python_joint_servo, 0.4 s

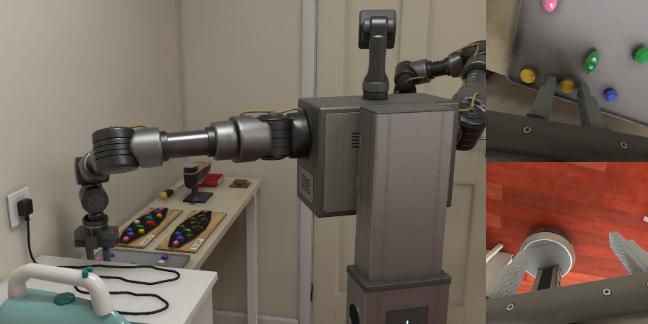R joints 122 39 -123 106 -73 21 153, 513 -319 223, 0 0 -100, 0 -100 0, 110. L joints 84 100 -108 89 -66 2 -117, 237 714 23, 0 0 -100, -28 -96 0, 31. Torso joints 722. Base. Camera -1220 582 679, 95 -18 -24, -19 -98 -2
right.servo_j([2.136, 0.686, -2.144, 1.852, -1.265, 0.358, 2.667])
right.gripper.move(0.110)
left.servo_j([1.462, 1.741, -1.878, 1.545, -1.154, 0.029, -2.045])
left.gripper.move(0.031)
torso.move(0.722)
base.move(0.000, 0.000, 0.000)

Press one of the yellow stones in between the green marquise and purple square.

left.servo_j([1.460, 1.738, -1.882, 1.543, -1.148, 0.030, -2.043])
left.gripper.move(0.000)
